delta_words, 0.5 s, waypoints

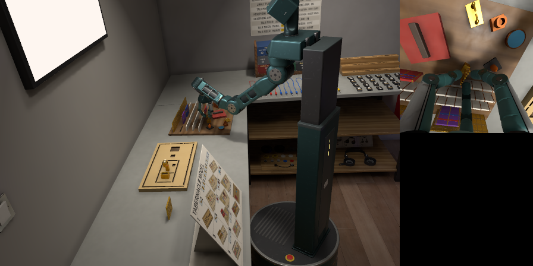R -54 919 1885, 0 100 0, -48 0 -88, 21, tips 0 -19 152, 16 9 152, -16 9 152. Base. Camera 992, -6 48 87, 99 11 0

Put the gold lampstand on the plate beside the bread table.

R right 1 down 6 tipaway 0 close 6t500504500i496498500m504498500 B500500500
